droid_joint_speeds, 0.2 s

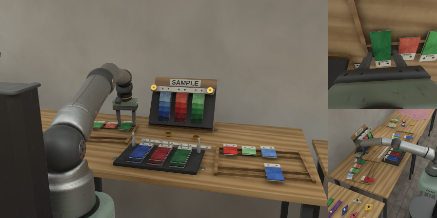R joints -10 71 0 34 0 70 2, 780 133 25, 10 2 -99, -14 99 0, 60. Torso joints 512. Base. Camera -618 -448 533, 92 26 -28, 27 -96 -1

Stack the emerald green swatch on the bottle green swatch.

[0.00, 0.00, 0.00, 0.00, 0.00, 0.00, 0.00, 0.58, 0.000, 0.000, 0.000, 0.00]
